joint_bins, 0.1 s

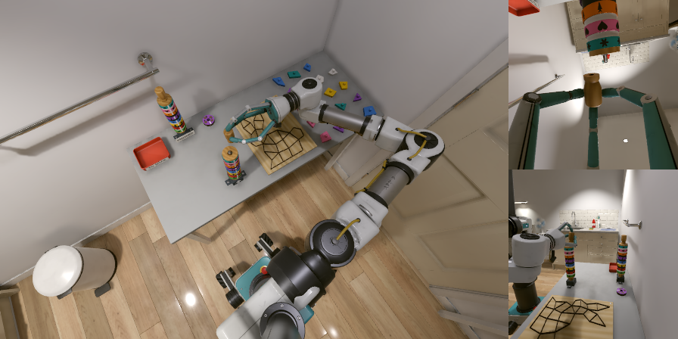R joints 94 93 -98 112 1 60 25, 490 -224 1085, 19 98 -1, -76 15 63, 25, tips 0 -22 199, 18 10 199, -11 7 197. Torso joints 226. Camera 160 -47 1722, 28 -23 -93, -64 -77 0

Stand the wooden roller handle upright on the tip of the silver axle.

126 130 127 133 131 126 120 15 128 128 128 129 128 129 127 129 129 128
